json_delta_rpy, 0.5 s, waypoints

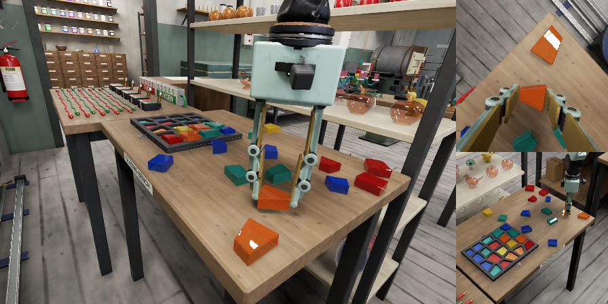R 693 -396 850, 0 0 -100, -61 80 0, 55. Camera 384 -637 1073, 58 72 -38, 80 -60 6

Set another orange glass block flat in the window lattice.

{"arm": {"position": {"x": -2.7, "y": 54.7, "z": 37.0}, "rotation": {"roll": -0.1, "pitch": 0.3, "yaw": -16.4}, "grip": 0.26}}
